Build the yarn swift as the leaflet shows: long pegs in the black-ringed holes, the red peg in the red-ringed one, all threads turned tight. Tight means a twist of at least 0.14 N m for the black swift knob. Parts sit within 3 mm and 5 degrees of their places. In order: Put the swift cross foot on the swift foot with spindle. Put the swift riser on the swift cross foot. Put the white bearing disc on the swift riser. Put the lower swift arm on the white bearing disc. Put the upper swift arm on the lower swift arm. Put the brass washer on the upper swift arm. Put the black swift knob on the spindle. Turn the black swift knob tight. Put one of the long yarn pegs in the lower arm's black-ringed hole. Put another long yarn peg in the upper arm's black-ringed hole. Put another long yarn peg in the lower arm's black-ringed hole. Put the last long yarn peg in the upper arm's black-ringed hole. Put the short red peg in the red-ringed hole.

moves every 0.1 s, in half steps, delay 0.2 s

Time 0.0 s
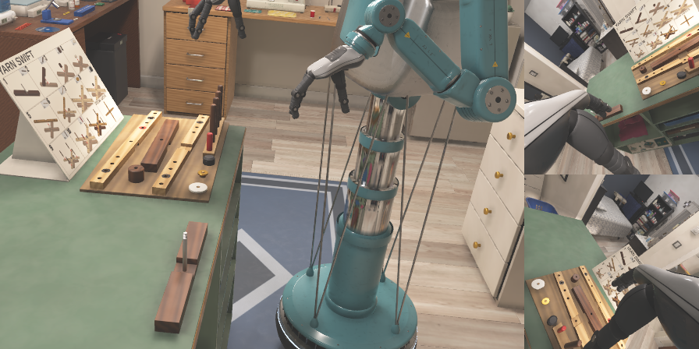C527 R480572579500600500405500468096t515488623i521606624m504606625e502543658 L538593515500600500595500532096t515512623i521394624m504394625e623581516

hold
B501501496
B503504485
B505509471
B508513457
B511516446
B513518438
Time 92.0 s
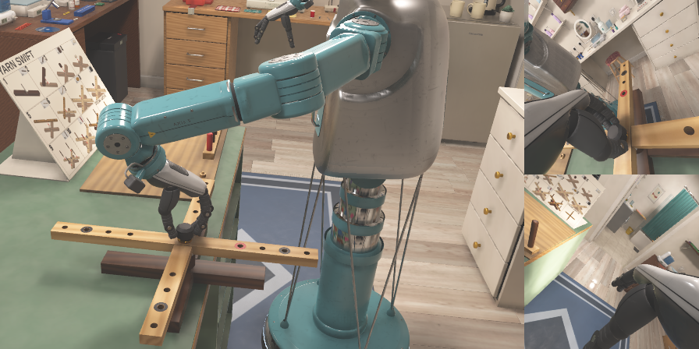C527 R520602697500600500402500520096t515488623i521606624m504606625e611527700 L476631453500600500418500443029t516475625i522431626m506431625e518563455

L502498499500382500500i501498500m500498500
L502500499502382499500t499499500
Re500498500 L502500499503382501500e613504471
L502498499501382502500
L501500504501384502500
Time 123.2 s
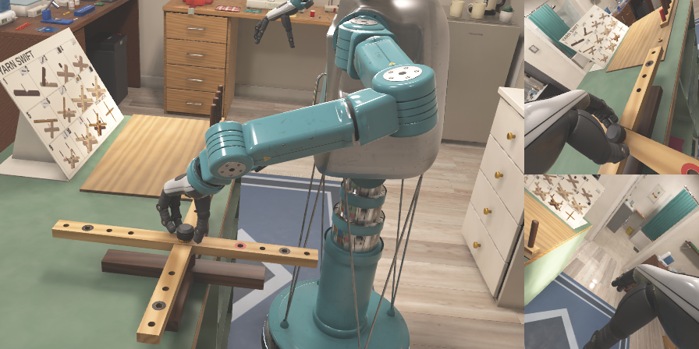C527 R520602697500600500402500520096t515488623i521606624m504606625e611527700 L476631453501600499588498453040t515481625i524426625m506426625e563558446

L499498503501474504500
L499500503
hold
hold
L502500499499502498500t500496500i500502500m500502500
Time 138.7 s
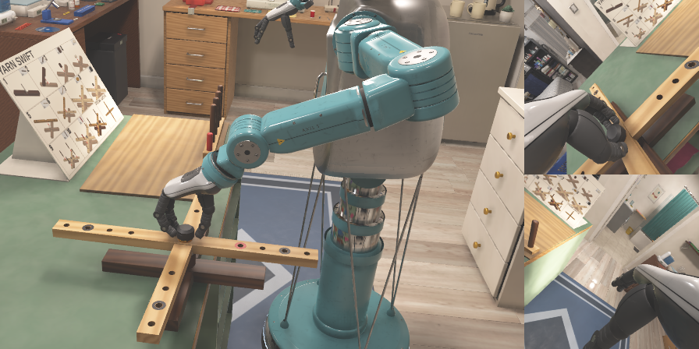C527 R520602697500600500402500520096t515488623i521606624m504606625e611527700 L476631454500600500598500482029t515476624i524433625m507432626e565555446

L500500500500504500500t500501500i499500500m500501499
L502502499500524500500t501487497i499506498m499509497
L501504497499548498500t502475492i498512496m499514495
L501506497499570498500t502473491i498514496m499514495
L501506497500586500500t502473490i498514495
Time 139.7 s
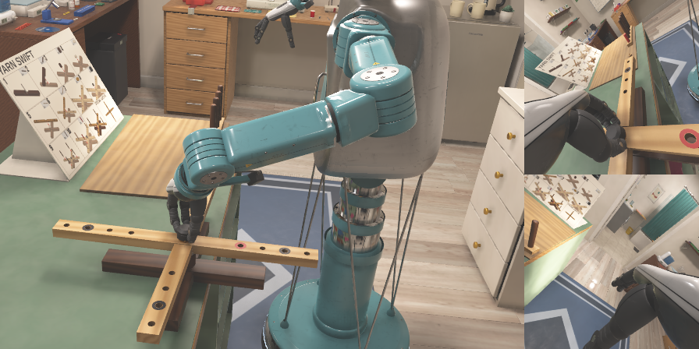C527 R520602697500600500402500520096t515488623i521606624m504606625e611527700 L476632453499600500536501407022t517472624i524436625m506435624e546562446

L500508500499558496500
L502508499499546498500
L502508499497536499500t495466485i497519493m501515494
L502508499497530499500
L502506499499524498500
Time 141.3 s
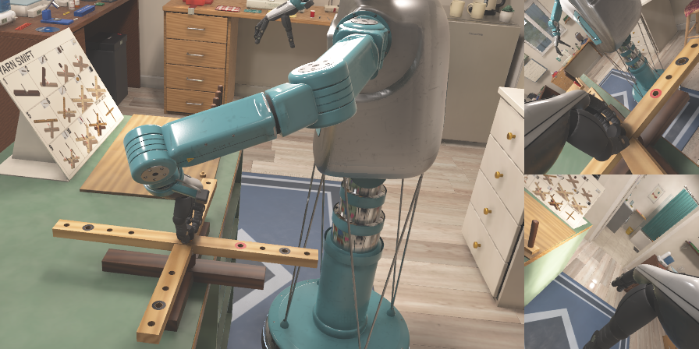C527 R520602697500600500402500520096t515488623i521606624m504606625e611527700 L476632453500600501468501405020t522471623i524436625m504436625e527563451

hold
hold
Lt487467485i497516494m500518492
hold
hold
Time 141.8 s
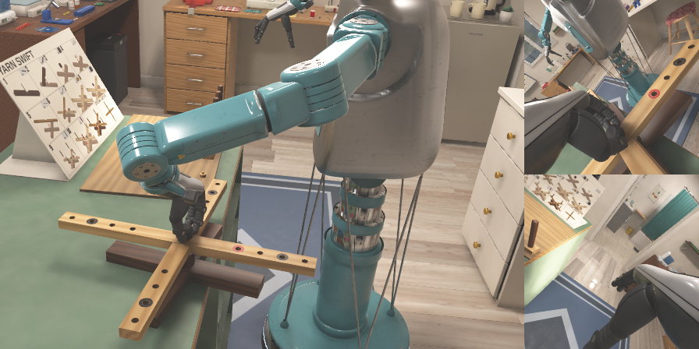C527 R520602697500600500402500520096t515488623i521606624m504606625e611527700 L476632453500600501460501408021t516471623i524438625m506433626e525563452

Lt500469486i498512495m499522490
Lt506469488i499509496
Lt510470489m498523490
L501504497t512470488i499505498
hold
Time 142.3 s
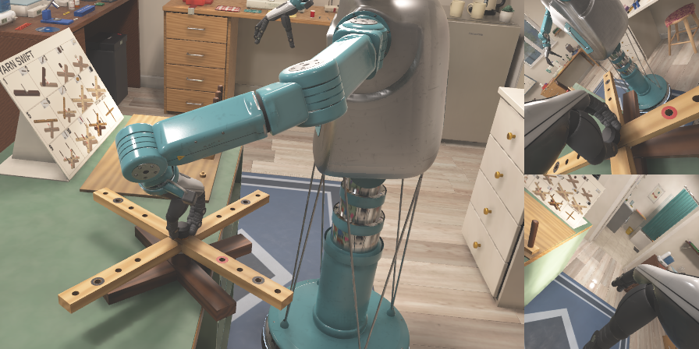C527 R520602697500600500402500520096t515488623i521606624m504606625e611527700 L476632454501600501459501409017t501470622i524444622m507431625e525563452

Lt513469488m499523490
Lt509477493i499504499m499517494
L501500497t502493499i500501500m500505499
L501496497t499500500i500500499m499500500
L501496497t499501500i500499500m500499500
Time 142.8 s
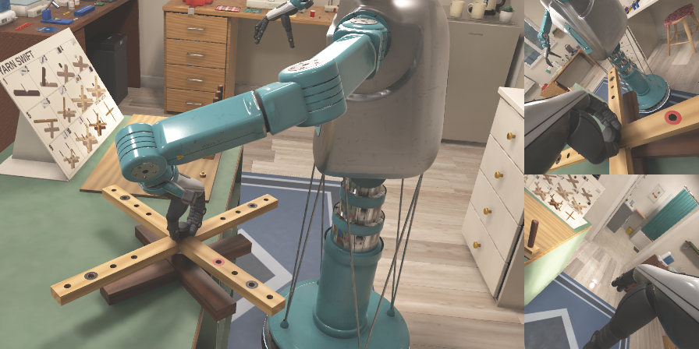C527 R520602697500600500402500520096t515488623i521606624m504606625e611527700 L476632454501600501459501409018t503470622i524444623m507431625e525563452

L500496500t500501500i500498500m500498500
L495498504t500502499i500498500
L493498509t503507500i500491501m500495500
L491500512t508509501i501485501m500492499
L491500510t510507502i500482502m500495499
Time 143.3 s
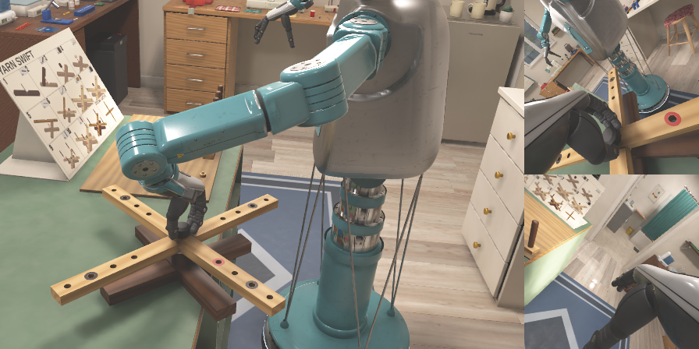C527 R520602697500600500402500520096t515488623i521606624m504606625e611527700 L476632454501600500459501409024t502474622i524441623m507428626e525563452

L496500506t509503502i499490502m500499500
Lt506501501i499497501m500503500
Li500502500
Li500502500
Lt501499500
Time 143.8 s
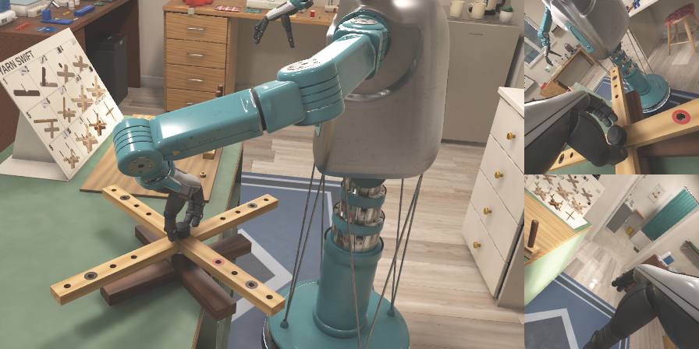C527 R520602697500600500402500520096t515488623i521606624m504606625e611527700 L474631455501600500459501409043t513482624i524424626m507424625e524563452

L499500498t501495500i500505500m500505500
L497498497499500503500i500505500
Li500505500m500505500
Lt500497500i500505500m500505500
Lt500497500i500505500m500505500
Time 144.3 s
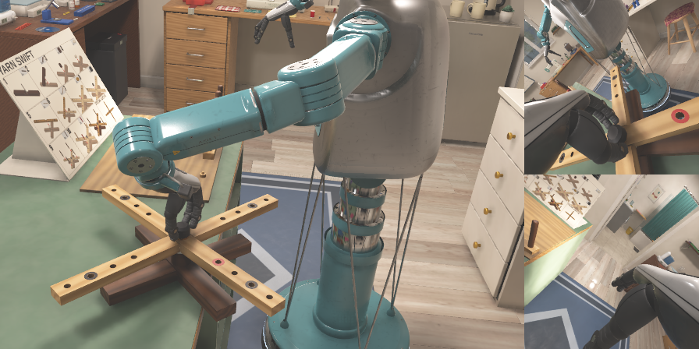C527 R520602697500600500402500520096t515488623i521606624m504606625e611527700 L474631455500600500459500409033t515477624i524430625m507430625e524563452

Lt500497500i500505500m500505500
Lt500496500i500501500m499500500
L499500498t501492498i499505498m500504498
L499498498t502477493i498512496m499511495
L500496500t504465486i497519493m499518492
L500492500t503468487
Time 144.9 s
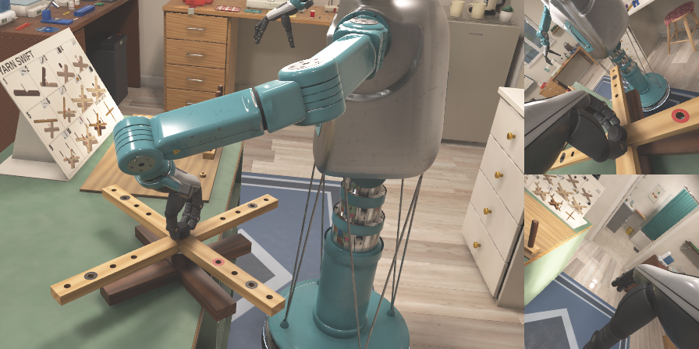C527 R520602697500600500402500520096t515488623i521606624m504606625e611527700 L474631455500600500459500409026t515474624i524434625m506433625e524563452

L500488500t504465485i497519493m500518492
L500488500500492500500
L500492500500482500500
L502494499500472500500
L502494499503468501500
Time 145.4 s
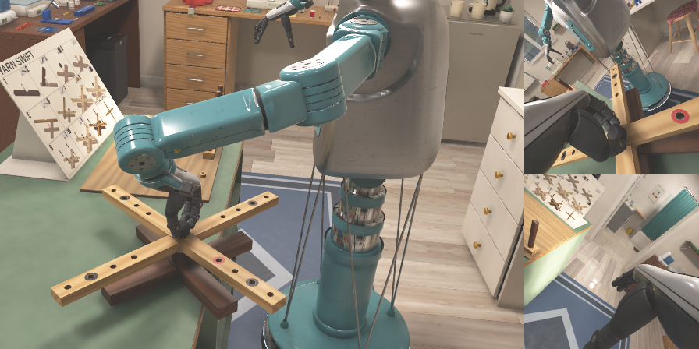C527 R520602697500600500402500520096t515488623i521606624m504606625e611527700 L474630455500600499465499406023t515472624i524435625m506434625e526562451

L504494499503466501500
L503494497500466500500
L504494499500466500500
L504494499500466500500
L504490499500466500500
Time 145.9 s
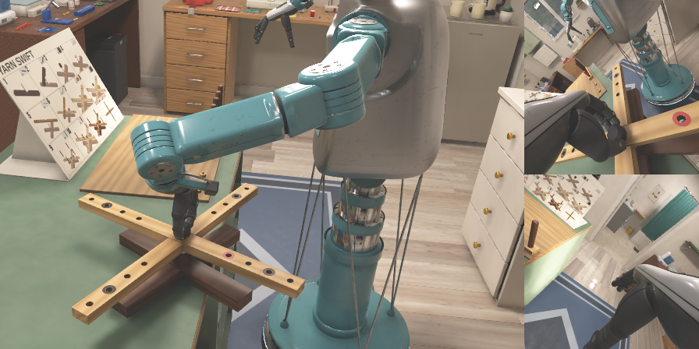C527 R520602697500600500402500520096t515488623i521606624m504606625e611527700 L475630454500600500494500400023t515472624i524435625m507434625e534562449

L501490497500468500500e536504494
L501492497501470502500e534506494
L504494499501472502500e530504496
L504494499500474500500
L502496499500478500500
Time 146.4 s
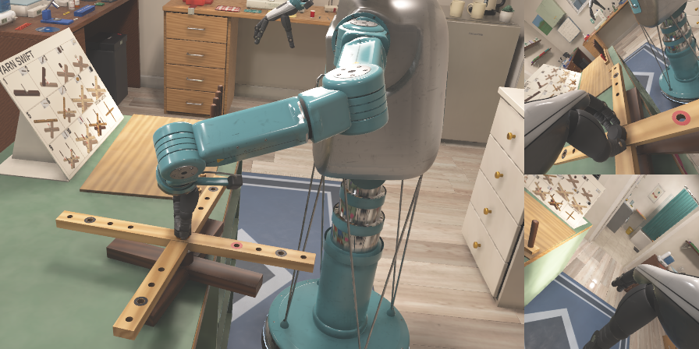C527 R520602697500600500402500520096t515488623i521606624m504606625e611527699 L475630453500600500523500403023t515472624i524435625m507434625e543563447

L502496499500482500500
L500494500501486502500
L502494499501488502500
L502494499500490500500
L503494501500492500500
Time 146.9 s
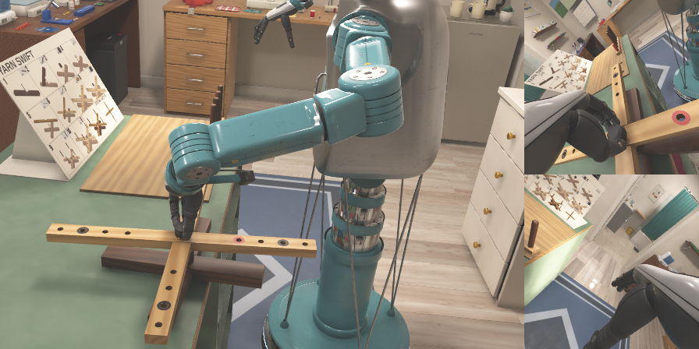C527 R520602697500600500402500520096t515488623i521606624m504606625e611527700 L475630453499600500539500408023t515472624i524435625m507434625e547563446

L500494500500494500500
L500496500
L500500500
L501504502
L501502502
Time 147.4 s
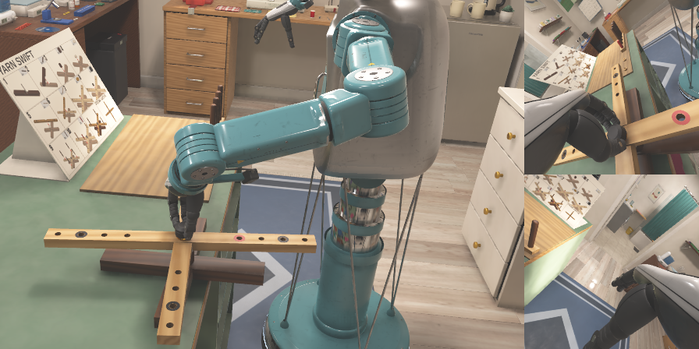C527 R520602697500600500402500520096t515488623i521606624m504606625e611527700 L476630453500600500543500410023t515472624i524435625m507434625e549563446

L501500502
hold
L502496499
hold
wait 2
L500498500500502500500
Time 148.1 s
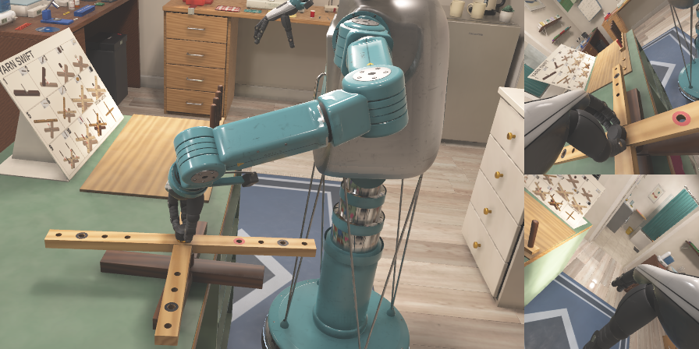C527 R520602697500600500402500520096t515488623i521606624m504606625e611527700 L476631453500600500542500409023t515472624i524435625m507434625e548563446

L500500500500508500500
L500502500500518500500
L500504500500524500500
L500504500500526500500
L502502499500524500500
L502502499499518498500
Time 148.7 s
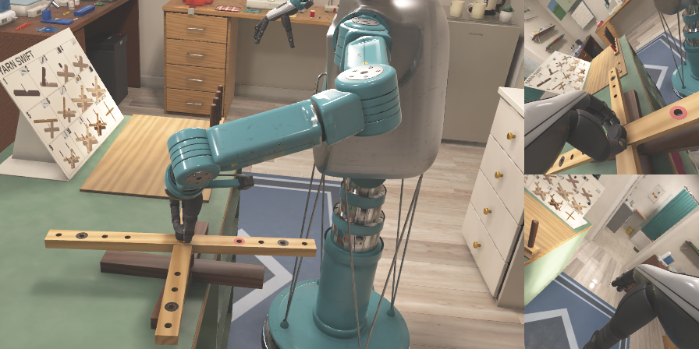C527 R520602697500600500402500520096t515488623i521606624m504606625e611527700 L475632453499600500530500405023t517472624i524435625m506434625e543563446

L502502499499512498500t499466484
L502502499499508498500
Lt497466485
hold
hold
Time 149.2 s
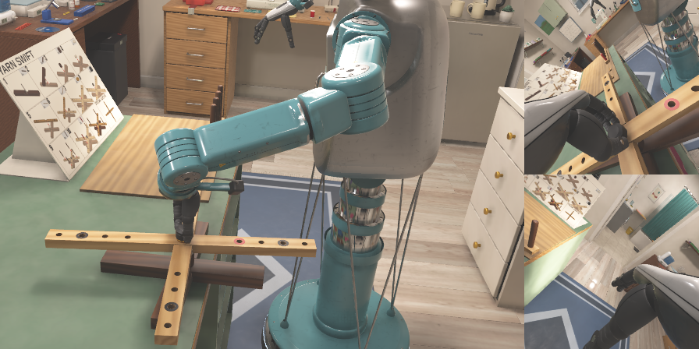C527 R520602697500600500402500520096t515488623i521606624m504606625e611527700 L475632453499600501519501402022t520472624i523435625m506435624e540563447

L502502499t497482494i499510497m500508497
L499500498500500500500t501500500i500501500m500501500
L499498498t500501500i500499500m500499500
L500494500t499501500i500499500m500498500
L500476500t499501500i500499500m500498500
L499458504t499502500i500498500m500498500
L495444527501496502500t498509500i500492500m500491500
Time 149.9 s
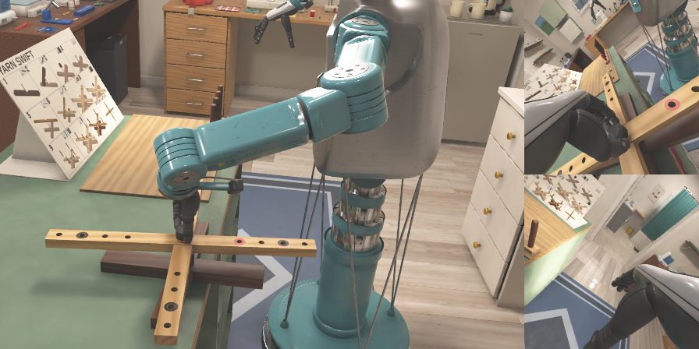C527 R520602697500600500402500520096t515488623i521606624m504606625e611527700 L475630453500600501519501402028t520475624i524431626m506432625e541562447

L492442556500490500500t496509500e527504497
L487456585500486500500m501493500e525504498
L485474603500484500500t497502500e515502501
L485484609500482500500e504500501
L486486611502482499500e496500501
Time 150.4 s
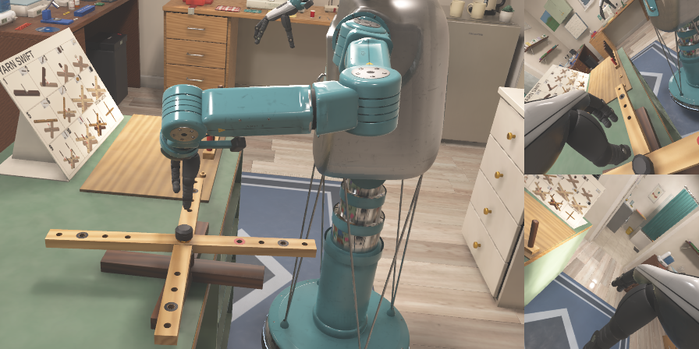C527 R520602697500600500402500520096t515488623i521606624m504606625e611527700 L473618469499600500528500404045t517483624i524424626m506423625e546563446

L486486613503482501500
L486488613503482501500
L491490613502484499500
L495490612502484499500
L499494613502484499500
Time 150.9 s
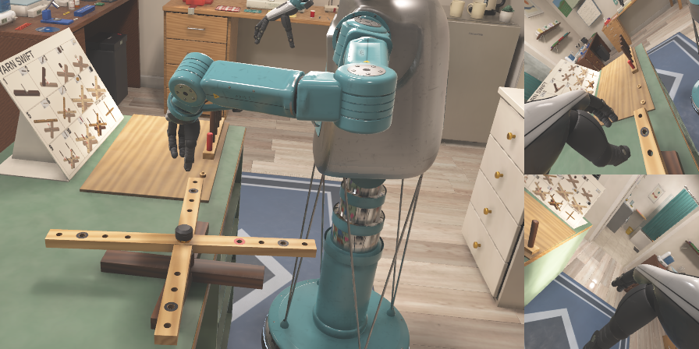C527 R520602697500600500402500520096t515488623i521606624m504606625e611527700 L469614499499600500543500410045t516483624i524424626m507423625e542562447

L502496614503486501500
L506498614500488500500
L507498612500486500500
L509500611502482499500e424490531
L514502612502478499500e414486545
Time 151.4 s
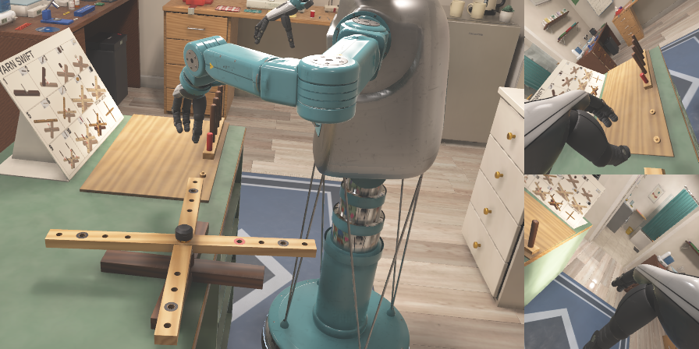C527 R520602697500600500402500520096t515488623i521606624m504606625e611527700 L469613528499600499554500416045t516483624i524424626m507423625e526560451

L515502611501476502500
L516504613500476500500
L518504612502478499500
L520504612502480499500
L519506610503480501500
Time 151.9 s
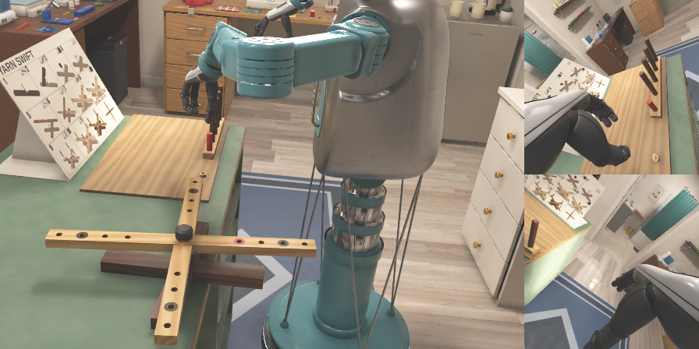C527 R520602697500600500402500520096t515488623i521606624m504606625e611527700 L473614558500600499569500428045t516483624i524424626m507423625e501558469

L519506610503480501500e426502621
L522506605502480499500e440500625
L520506595500482500500
L516506571500488500500
L510504547500492500500
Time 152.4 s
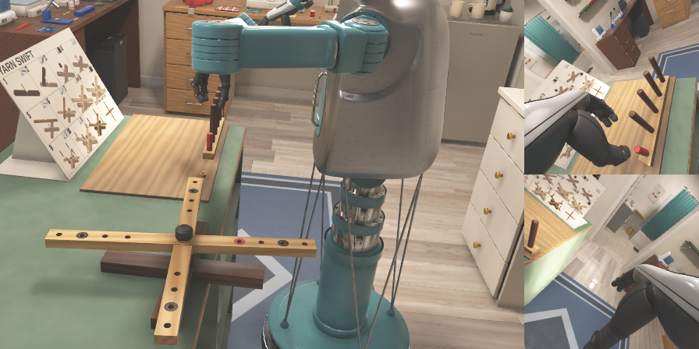C527 R520602697501600500402500520096t515488623i521606624m504606625e611527700 L478616586500600500581500441045t516483624i524424626m507423625e482559500

L503502522
hold
L500500500
hold
hold
L498514501t499495501i500506500m500504501
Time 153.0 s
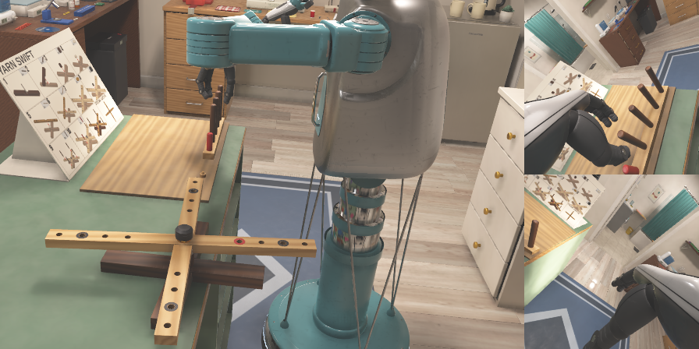C527 R520602697500600500402500520096t515488623i521606624m504606625e611527700 L480616592500600500583500444045t516483624i524424626m507423625e480560508

L494528500
L492542501t499495500i500506500m500505500
L492550503t500495500i500506500m500506500e500528500
L494550502t500494500i500506500m500506500e501526504
L498546501i500506500m500505500e501526502
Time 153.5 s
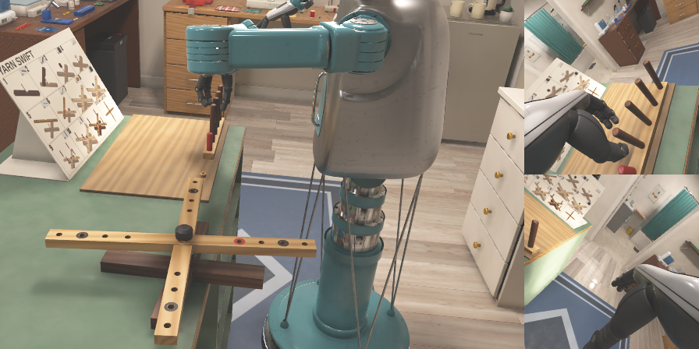C527 R520602697500600500402500520096t515488623i521606624m504606625e611527700 L478624592500600500583500444033t515478625i524431626m507429625e480565508

L500538500t500495500i500506500m500506500e501522504
L500528500t500494500i500506500m500506500
L500516500i500506500m500506500
L500506500t500494500i500506500m500506500
Lt500494500i500506500m500506500
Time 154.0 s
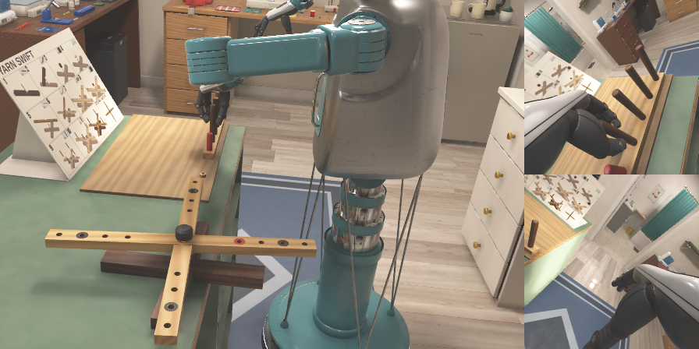C527 R520602697500600500402500520096t515488623i521606624m504606625e611527700 L478633593500600500583500444015t515469625i524440626m507438626e481570509

Lt500494500i500507500m500506500
Lt500497499i500502499m500502499
Lt500493497i499503498m499503497
Lt501489496i499503498m499504497
L500490500t501490497
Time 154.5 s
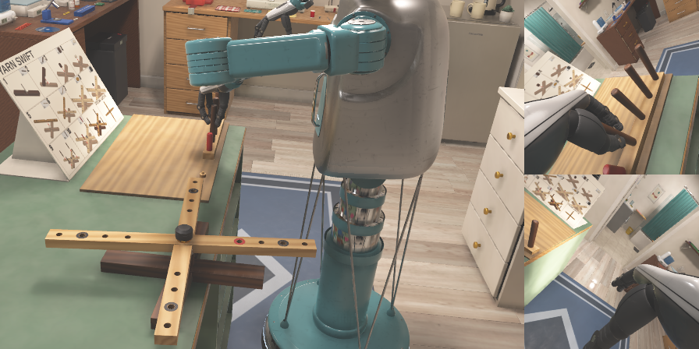C527 R520602697500600500402500520096t515488623i521606624m504606625e611527700 L478633593500600500583500444009t515467625i524445626m507442626e481570509

L500468500
L499450492m500505498
L497440478500498500500
L491442450500496500500e510460444
L487454420500494500500e522462418
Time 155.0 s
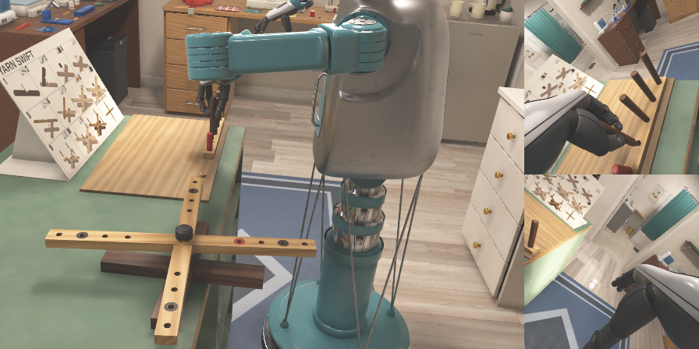C527 R520602697500600500402500520096t515488623i521606624m504606625e611527700 L478624591500600500583500445008t516466624i524445626m506441626e481565506

L486466399499492498500e536472396
L483472391499490498500e548480390
L481470392500490500500e560482388
L483470391500492500500e572484397
L483470391497492499500
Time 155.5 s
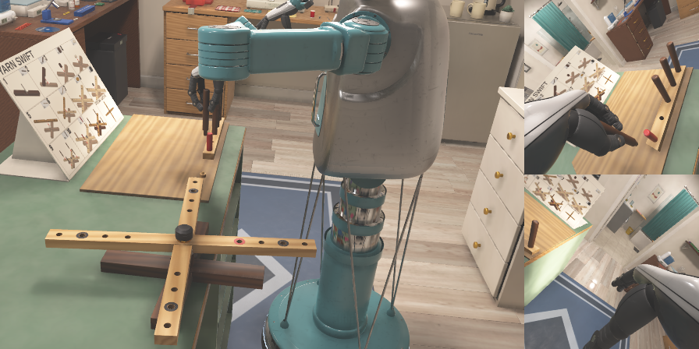C527 R520602697500600500402500520096t515488623i521606624m504606625e611527700 L474614565500600501587501451008t516466624i524445626m506441626e492558480

L483472391497490499500
L483472391499490498500
L485474391499492498500
L489478389497492499500
L491482389498492501500
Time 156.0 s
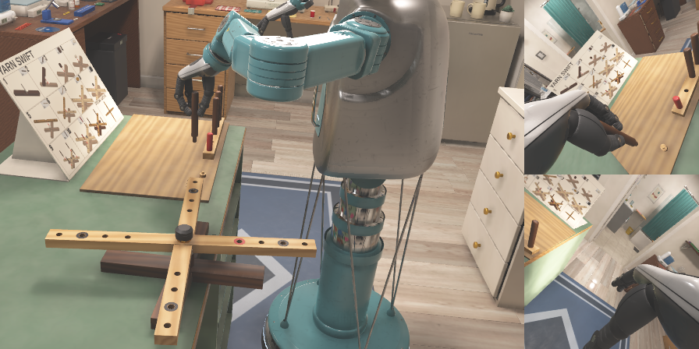C527 R520602697500600500402500520096t515488623i521606624m504606625e611527700 L470607537501600500591499458008t516466624i524445626m506441626e516557456

L493486388500492500500
L495488387499492498500
L497492387497492499500t499492498i498504498
L498494386497494499500e581518484
L500496386498492501500e573520489
